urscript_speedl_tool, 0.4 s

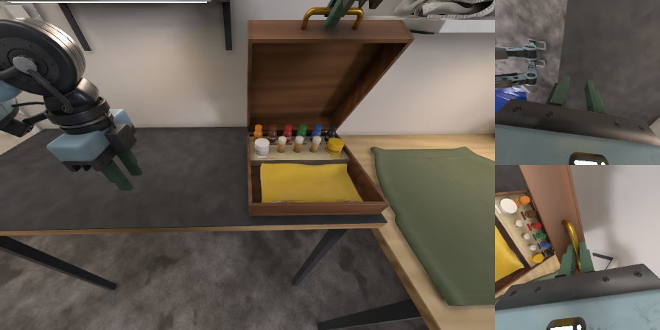R 156 6 410, 0 66 75, -1 -75 66, 10. L -240 248 228, 1 100 0, -1 0 100, 30. Base. Head 0 43. Camera 362, 0 68 73, 100 0 0

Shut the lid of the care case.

speedl(in_tool([0.000, -0.004, -0.002, 0.00, 0.00, 0.00]), a=5) # right
rq_move(239) # right
speedl(in_tool([0.000, 0.000, 0.000, 0.00, 0.00, 0.00]), a=5) # left
rq_move(185) # left
set_base([0.000, 0.000, 0.000])
set_head([0.00, 0.00])
